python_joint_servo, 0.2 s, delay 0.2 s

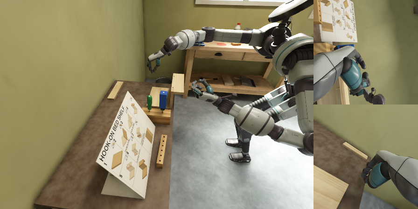R joints 120 16 -89 69 54 -65 59, 983 44 156, 8 0 -100, 100 3 8, 0, tips 18 53 150, 33 63 155, 4 65 155. L joints 22 55 -8 125 101 30 57, 664 329 255, 55 -64 55, -77 -63 4, 4, tips 24 -41 133, 27 -76 135, 9 -54 93. Torso joints 377. Base. Camera 793 1188 727, 10 -77 -62, -99 -14 1
right.servo_j([2.092, 0.282, -1.546, 1.200, 0.934, -1.143, 1.023])
right.gripper.move(0.000)
right.move_thumb(0.018, 0.053, 0.150)
right.move_index(0.033, 0.063, 0.155)
right.move_middle(0.004, 0.065, 0.155)
left.servo_j([0.387, 0.958, -0.137, 2.183, 1.759, 0.521, 0.999])
left.gripper.move(0.004)
left.move_thumb(0.024, -0.041, 0.133)
left.move_index(0.027, -0.076, 0.135)
left.move_middle(0.009, -0.054, 0.093)
torso.move(0.377)
base.move(0.000, 0.000, 0.000)

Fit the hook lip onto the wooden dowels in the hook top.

right.move_thumb(0.022, 0.079, 0.138)
right.move_index(0.031, 0.045, 0.146)
right.move_middle(0.006, 0.055, 0.150)
left.servo_j([0.345, 1.197, -0.024, 2.206, 1.845, 0.281, 1.140])
left.move_index(0.026, -0.077, 0.136)
left.move_middle(0.009, -0.054, 0.092)
